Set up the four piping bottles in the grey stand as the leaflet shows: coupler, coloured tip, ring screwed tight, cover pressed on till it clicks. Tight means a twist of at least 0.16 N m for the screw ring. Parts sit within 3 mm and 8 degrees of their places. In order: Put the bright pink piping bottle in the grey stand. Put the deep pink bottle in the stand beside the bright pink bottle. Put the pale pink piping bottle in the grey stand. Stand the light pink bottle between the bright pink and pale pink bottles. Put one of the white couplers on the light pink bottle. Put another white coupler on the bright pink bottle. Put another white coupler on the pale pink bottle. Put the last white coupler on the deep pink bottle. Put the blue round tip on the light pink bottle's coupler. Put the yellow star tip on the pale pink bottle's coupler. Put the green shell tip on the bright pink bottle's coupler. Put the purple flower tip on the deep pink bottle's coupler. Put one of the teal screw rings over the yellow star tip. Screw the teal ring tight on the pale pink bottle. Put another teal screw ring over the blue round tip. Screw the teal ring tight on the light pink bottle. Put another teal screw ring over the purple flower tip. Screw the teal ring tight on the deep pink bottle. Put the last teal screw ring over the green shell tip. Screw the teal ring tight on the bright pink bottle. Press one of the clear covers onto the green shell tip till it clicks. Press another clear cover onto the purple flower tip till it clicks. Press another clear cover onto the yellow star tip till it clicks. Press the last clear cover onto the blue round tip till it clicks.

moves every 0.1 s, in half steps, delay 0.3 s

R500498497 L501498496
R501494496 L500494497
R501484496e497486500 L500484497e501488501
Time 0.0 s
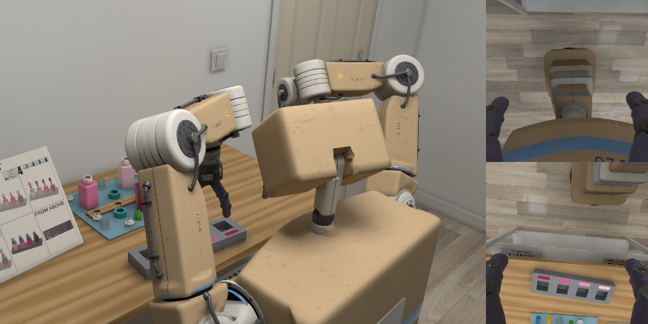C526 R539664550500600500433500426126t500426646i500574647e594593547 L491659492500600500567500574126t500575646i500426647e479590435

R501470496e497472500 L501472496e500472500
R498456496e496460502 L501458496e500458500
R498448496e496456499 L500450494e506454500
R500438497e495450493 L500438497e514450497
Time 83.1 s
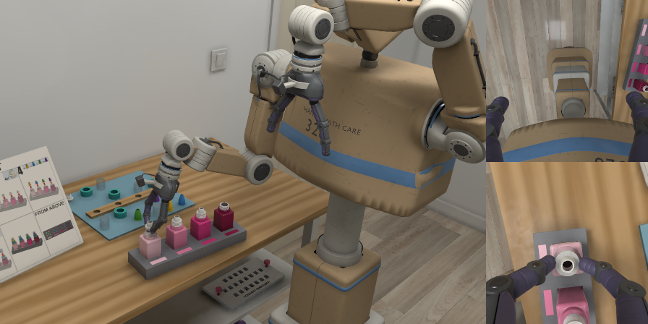C526 R454713573472595484450500587023t500480646i500520646e524685615 L538619518500600500429500571126t500575646i500426647e596549505

R503504500
hold
Rt500507498i500490497
Rt500508498i500488496
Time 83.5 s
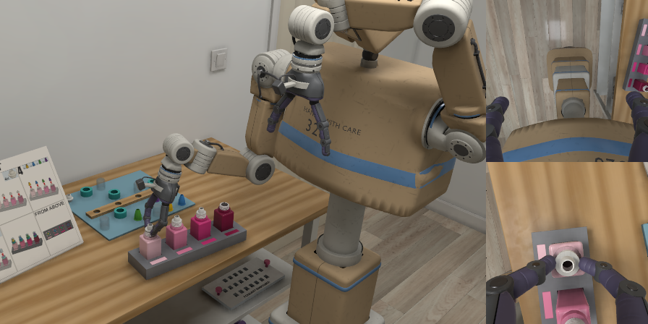C526 R454715573472595484450500587023t500480646i500520646e525685616 L538619518500600500429500571126t500575646i500426647e596549505

Rt500510497i500486495
Rt500508498i500489497
Rt500502499i500496499
R503498500t500499500i500501500
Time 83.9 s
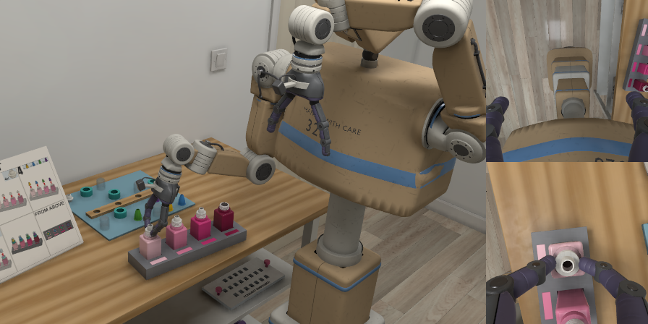C526 R454716573471594484450500587023t500481646i500520646e525685616 L538619518500600500429500571126t500575646i500426647e596549505

R503496500t500496500i500503500
R503492500t500495500i500505500
R503472500t500494500i500506500
R502454504t500496500i500504500
R497452519499506501500
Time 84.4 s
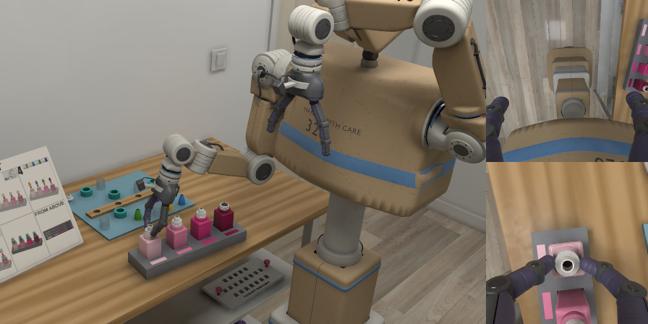C526 R454716573472595484450500587026t500479646i500521646e525685616 L538619518500600500429500571126t500575646i500426647e596549505

R486464539499514501500
R473488565499524504500
R466508585499530504500
R462518598497534506500
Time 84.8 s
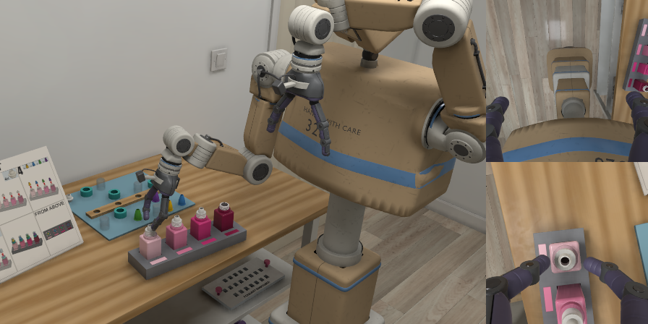C526 R453709575471594484451500587037t500473646i500526646e523685615 L538619518500600500429500571126t500575646i500426647e596549505

R463518596499536507500
R462518598500536508500
R460520597502536507500
R459520598502536507500
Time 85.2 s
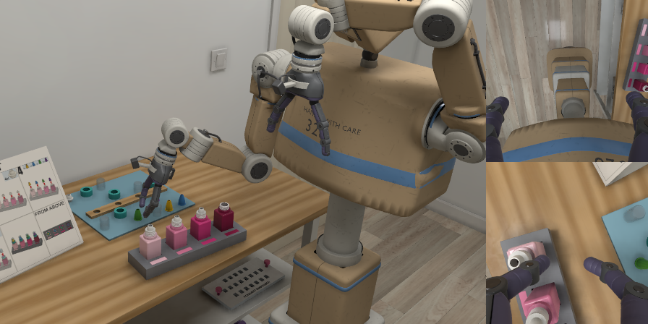C526 R447709591466593488469501595037t500473646i500526646e524685618 L538619518500600500429500571126t500575646i500426647e596549505

R459518598500536508500
R462518598500534508500
R461520599502536507500
R459518598503536508500
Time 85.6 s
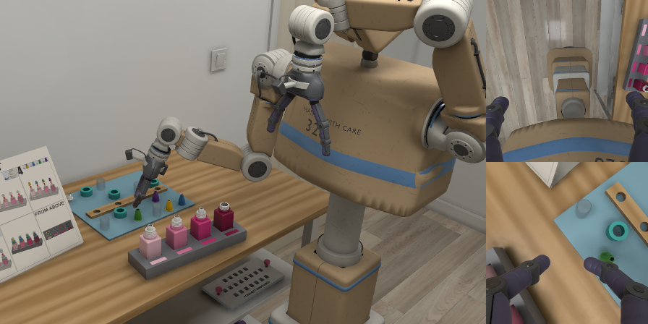C526 R438714611460592497494500600037t500473646i500526646e524685621 L538619518500600500429500571126t500575646i500426647e596549505

R460518597503536508500
R460518597503534508500
R461518599505536507500
R459518598505536507500e455486529
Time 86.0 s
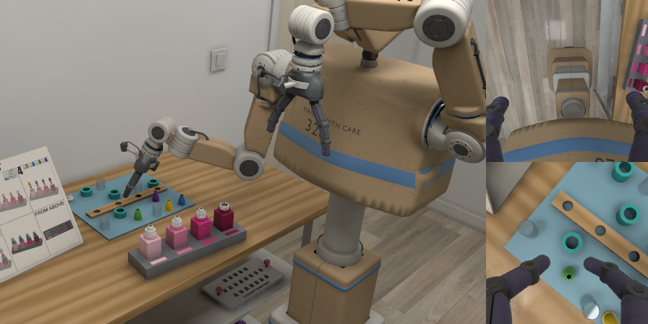C526 R429719631457590508519501598037t500473646i500526646e519684621 L538619518500600500429500571126t500575646i500426647e596549505

R459516598505536507500
R458518600505536507500
R460516594505534507500
R464514587505532507500
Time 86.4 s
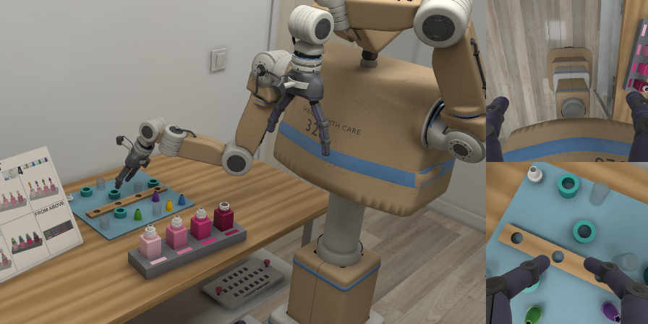C526 R421723651456588520542500591037t500473646i500526646e511682624 L538619518500600500429500571126t500575646i500426647e596549504

R471512576506528505500
R478508556504520504500
R485504540504514504500
R492500520503508503500
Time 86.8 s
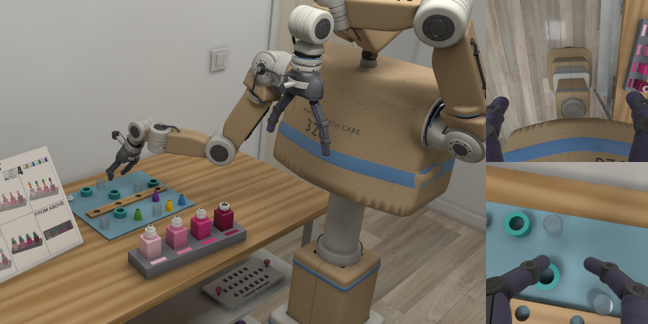C526 R412728671459586532563501578037t500473646i500526646e499677629 L538619518500600500429500571126t500575646i500426647e597549504

R500496506
hold
hold
B501500500
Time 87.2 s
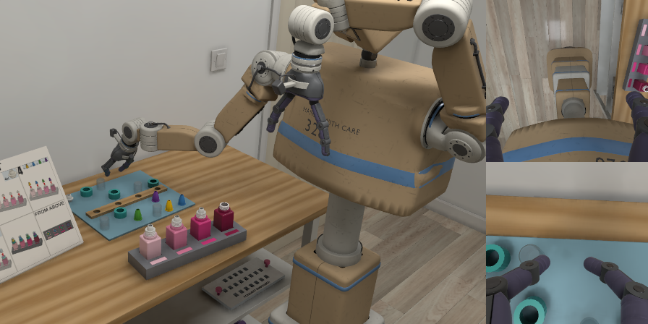C526 R408730680462584538571500570037t500473646i500526646e493672632 L538619518500600500429500571126t500575646i500426647e597549504

B505500500
B512500500
B521500500
B529500500
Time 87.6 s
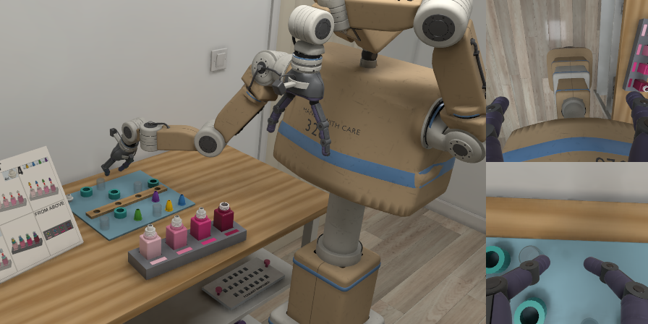C526 R408729680462584539571500570037t500473646i500526646e493672632 L538619518500600500429500571126t500575646i500426647e597549504

B536500499
B542500499
B544500500
B546500500
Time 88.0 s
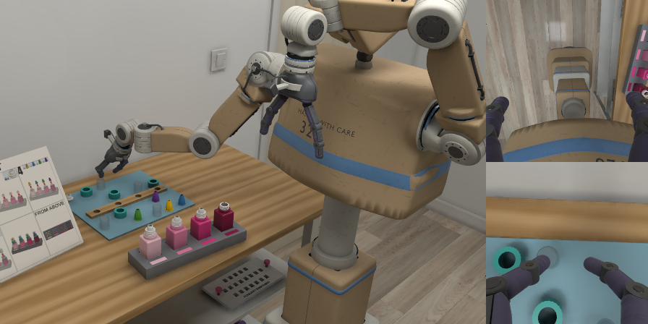C526 R403729675462584539571500570037t500473646i500526646e487672626 L533619513500600500429500571126t500575646i500426647e591549499

B546500500
B542500499
B539500499
B532500500
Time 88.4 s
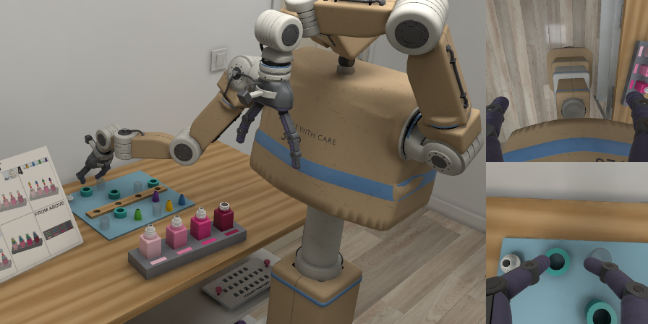C526 R390729662462584539571500570037t500473646i500526646e474672614 L520619500500600500429500571126t500575646i500426647e578549486

B525500500
B516500500
hold
hold
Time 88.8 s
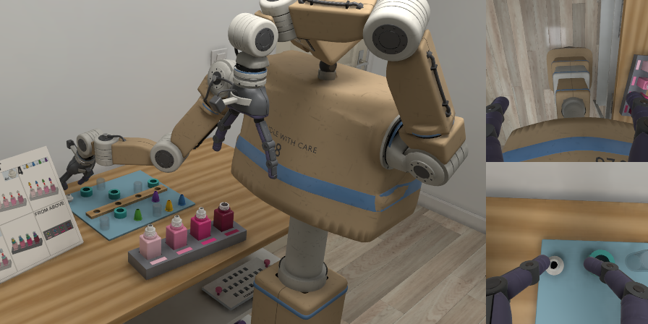C526 R379729652462584539571500570037t500473646i500526646e464672603 L508619489500600500429500571126t500575646i500426647e567549475

hold
hold
hold
hold
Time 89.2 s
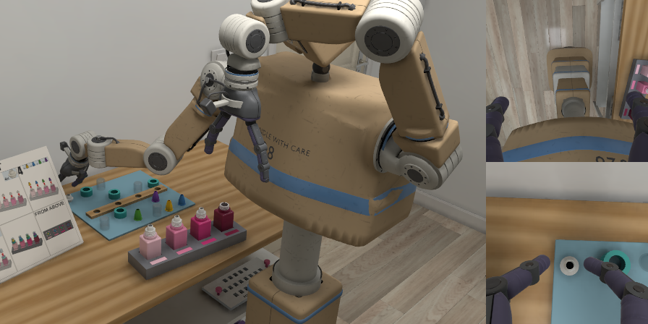C526 R377729649462584539571500570037t500473646i500526646e461672600 L506619486500600500429500571126t500575646i500426647e565549472

hold
hold
hold
hold
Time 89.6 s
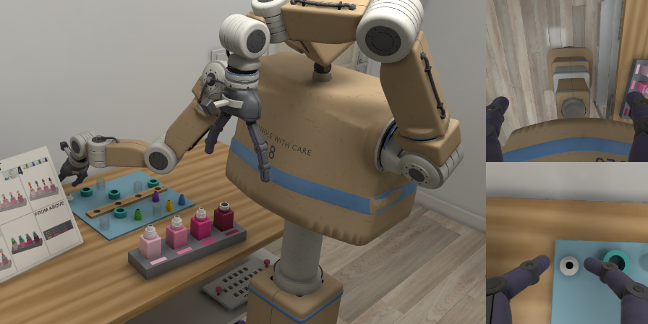C526 R377729649462584539571500570037t500473646i500526646e461672600 L506619486500600500429500571126t500575646i500426647e564549472

R503498500
R506510500
R509526502
R509538502
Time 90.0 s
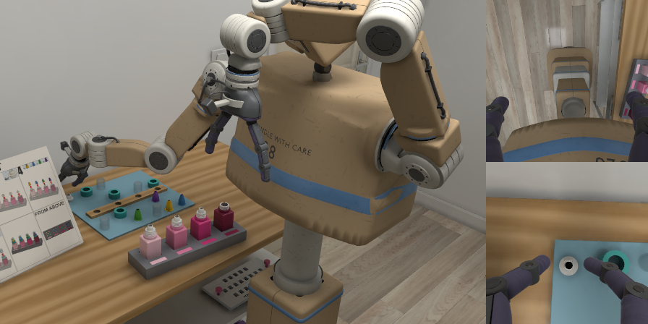C526 R377729649462584539571500570037t500473646i500526646e461672600 L506619486500600500429500571126t500575646i500426647e564549472

R506540503
R504532498
R504522498
R504510498
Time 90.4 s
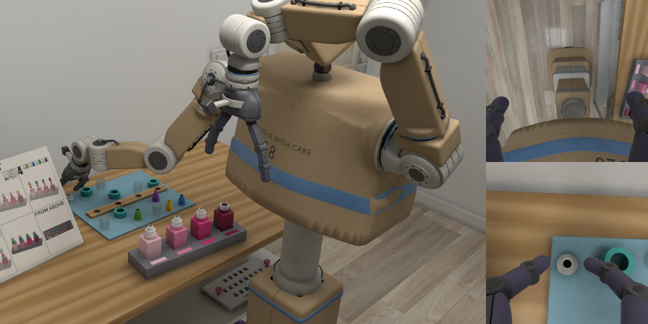C526 R377735649462584539571500570037t500473646i500526646e460672600 L506619486500600500429500571126t500575646i500426647e564549472

hold
hold
hold
hold
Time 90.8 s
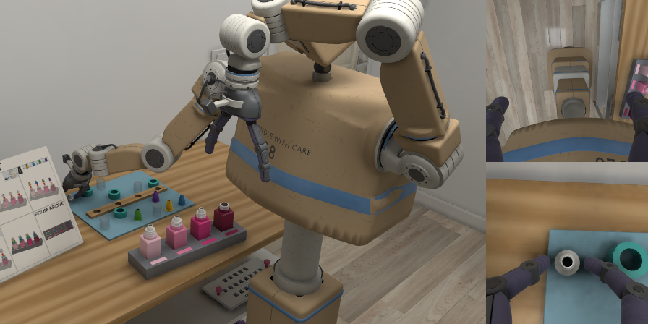C526 R378741649462584539571500570037t500473646i500526646e459671600 L506619486500600500429500571126t500575646i500426647e564549472

R504496501
R503496503
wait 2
Ri500500501
hold
Rt500505500i500496500
R504496498i500495500
Rt500505500i500495500
Rt500505500i500495500
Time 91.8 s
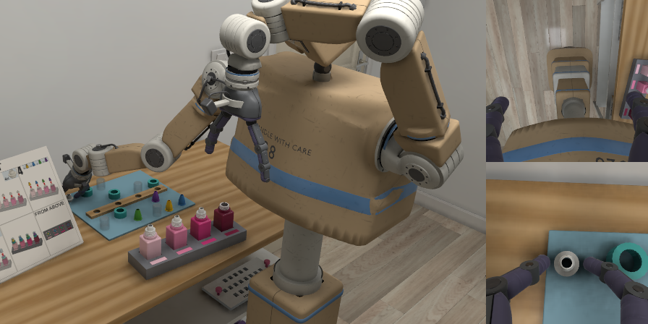C526 R377741650462584539571500570037t500473646i500526647e459671600 L506619486500600500429500571126t500575646i500426647e564549472

Rt500505500i500495500
Rt500500499i500495500
Rt500504498i500495498
Rt500508497i500490496
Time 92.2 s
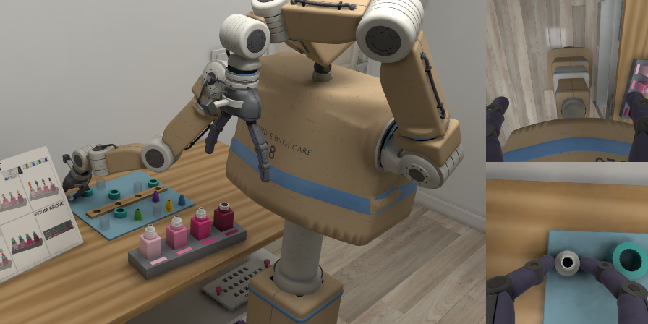C526 R378740649462584539571500570027t500478646i500522647e459671600 L506619486500600500429500571126t500575646i500426647e564549472

R503494500i500489496
R503490500t500509498i500488496
R503486500t500507498i500490497
R504480498t500506498i500492497
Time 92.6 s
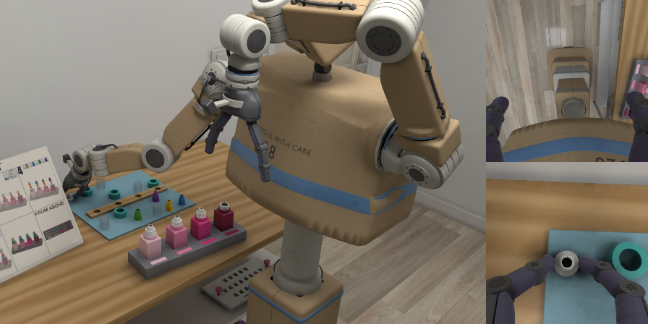C526 R378741649462584539571500570024t500479646i500519646e459671600 L506619486500600500429500571126t500575646i500426647e564549472

R507470493500498500500
R513460482500494500500
R525450466500488500500i500490497
R541442443500482500500t500508498i500488497
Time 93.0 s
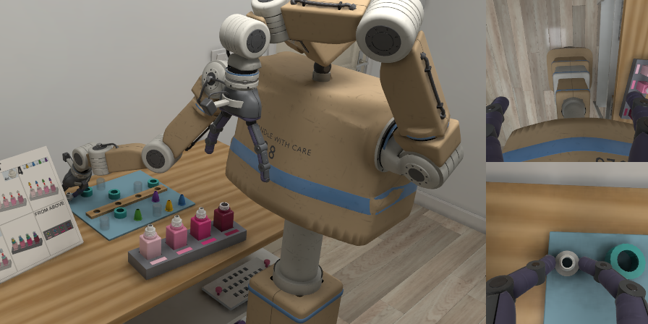C526 R378739649462584539571500570023t500480646i500519646e460671600 L506619486500600500429500571126t500575646i500426647e564549472

R552434428500478500500t500509497i500486495e577538489
R557432422500476500500t500510497i500484495e576530499
R556436424500474500500t500512496i500483494e570520507
R557436422499472499500t500513495i500481492
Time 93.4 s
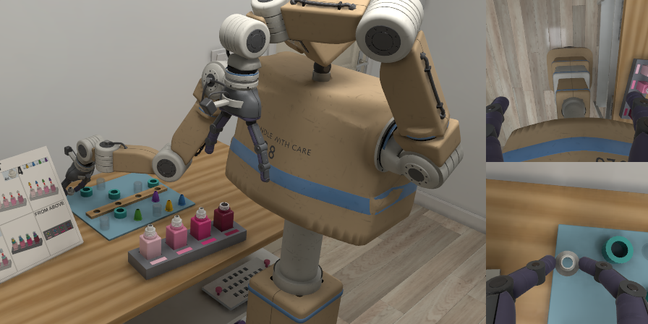C526 R382730643459584536566500576023t500480646i500520646e469677597 L506619486501600500429500571126t500575646i500426647e564549472

R559448418499470499500i500481493
R563464414499468499500
R565480408500466500500
R565488405500464500500
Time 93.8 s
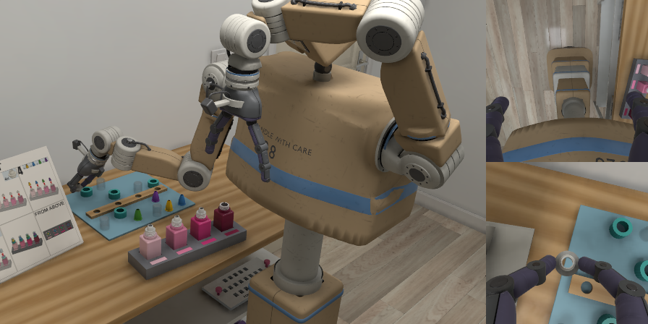C526 R393717627453583528551500586022t500481646i500519646e484682598 L506619486500600500429500571126t500575646i500426647e564549472

R564490404499462499500
R558490404499460499500
R552488399499458499500
R546488399500460500500
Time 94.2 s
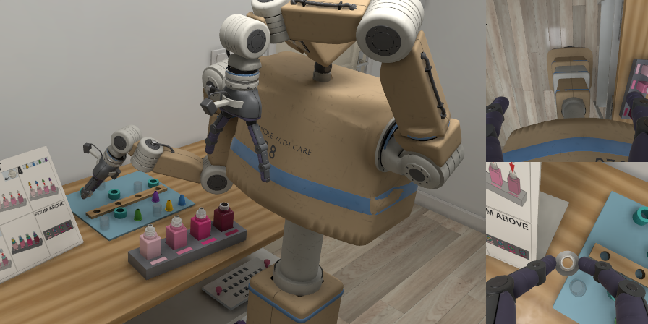C526 R405712608447583517530500596022t500481646i500519646e499684598 L506619486501600500429500571126t500575646i500426647e564549472

R539488398500460500500
R535490397500460500500
R529488388499458499500
R525488387497458500500
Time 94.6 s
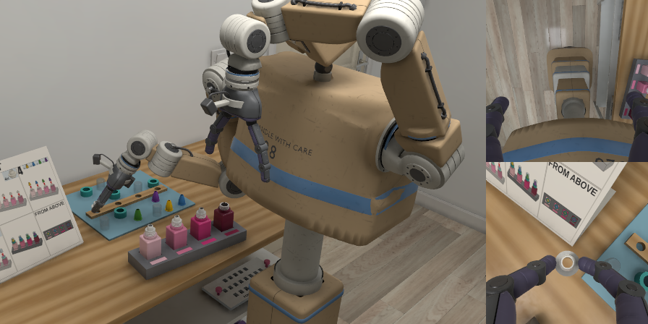C526 R416710588445584502502500600022t500481646i500519646e510684594 L506619486500600500429500571126t500575646i500426647e564549473

R520488383497458500500
R519488382499460499500
R515488389500464500500
R514488399499468501500
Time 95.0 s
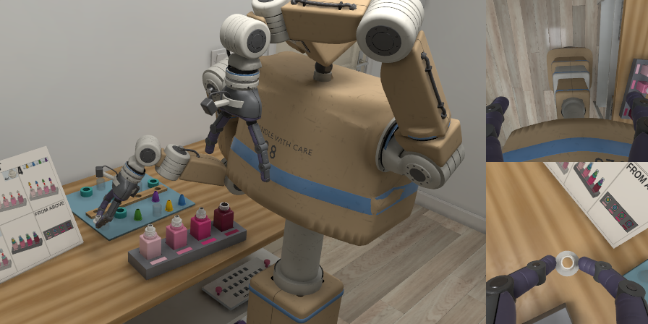C526 R421708566447584487475499597022t500481646i500519646e511683596 L506619486500600500429500571126t500575646i500426647e564549473

R512490419497474500500
R510492439499480499500
R508494461499488499500t500510496i500484494
R505496483t500506498i500490497
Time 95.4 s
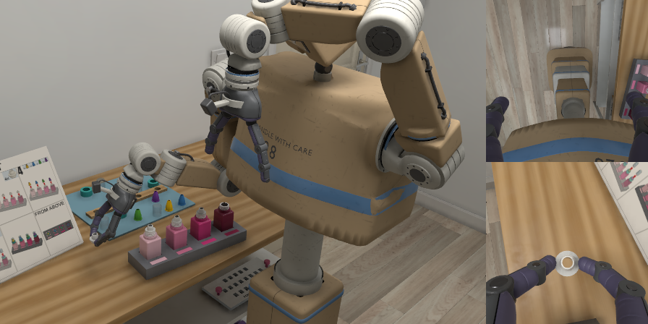C526 R424707544452584474451499587022t500481646i500519646e503684594 L506619486500600500429500571126t500575646i500426647e564549473

R504496496t500505498i500492497
hold
hold
B498500500
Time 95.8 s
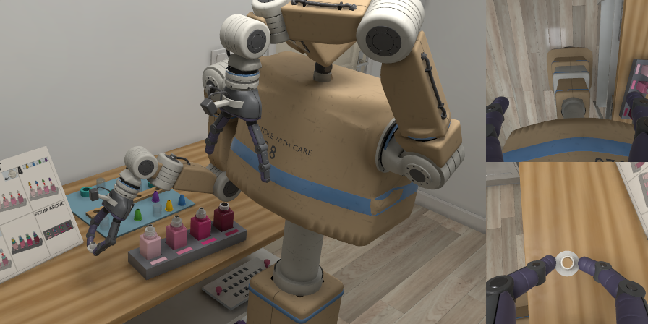C526 R425706535455584469443500582022t500480646i500519646e501685589 L506619486500600500429500571126t500575646i500426647e564549473

B491500500
B482500500
B472500500
B462500500
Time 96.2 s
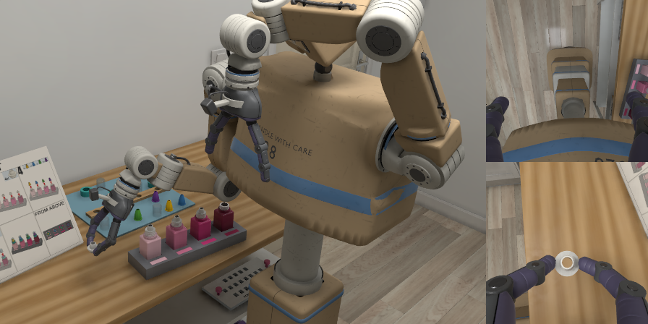C526 R425706535455584469443500582023t500480646i500520646e502685589 L506619486500600500429500571126t500575646i500426647e564549473

B453500500
B446500500
B438500500
B434500500
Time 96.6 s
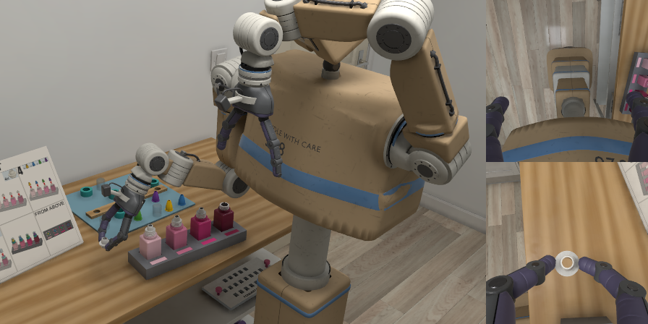C526 R432706543455584469443500582023t500480646i500520646e510685597 L513619493500600500429500571126t500575646i500426647e572549480

R503498500 B430500501
B427500501
B427500500
B426500500
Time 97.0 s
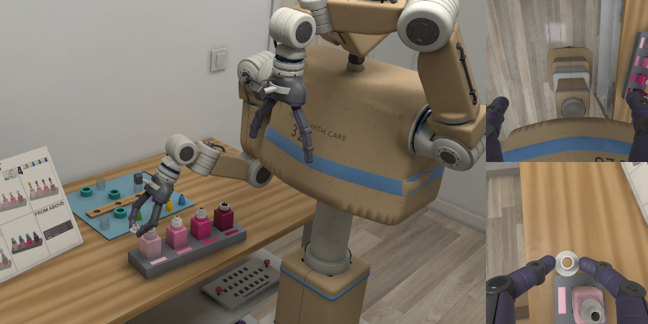C526 R449706560455584469443500582023t500480646i500520646e526685613 L531619511500600500429500571126t500575646i500426647e589549497

B430500500
B433500500
B439500500
B446500500
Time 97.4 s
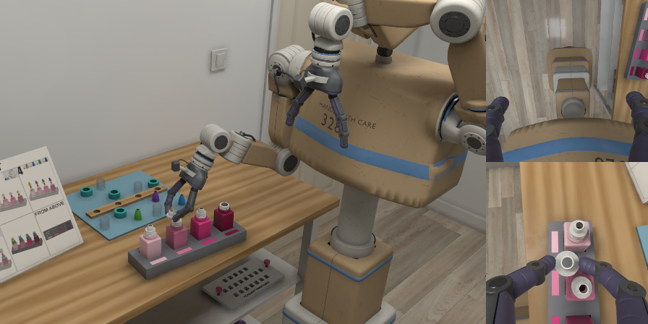C526 R471706581455584469443500582023t500480646i500520646e547685634 L552619532500600500429500571126t500575646i500426647e610549518

B453500500
B461500500
B471500500
B480500500
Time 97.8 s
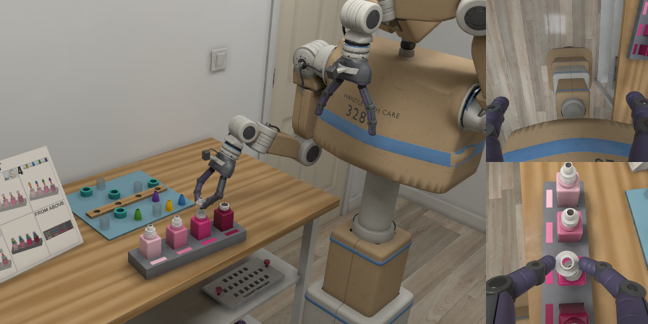C526 R489706599455584469443500582023t500480646i500520646e565685652 L570619550500600500429500571126t500575646i500426647e628549537

hold
hold
hold
hold
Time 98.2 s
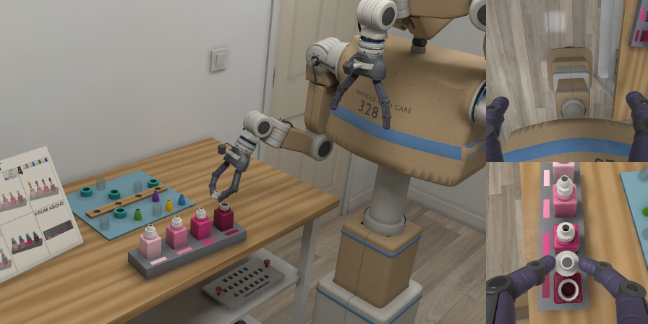C526 R498706608455584469443500582023t500480646i500520646e574685662 L580619559500600500429500571126t500575646i500426647e637549546

hold
hold
hold
hold
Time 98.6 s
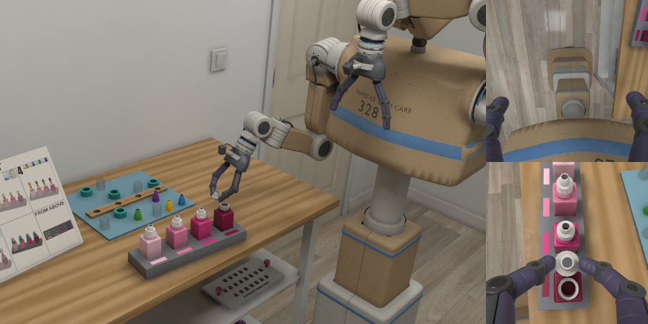C526 R498706608456584469443500582023t500480646i500520646e575685662 L579620559501600500429500571126t500575646i500426647e637549546

hold
R515510511
R526524521
R532528527
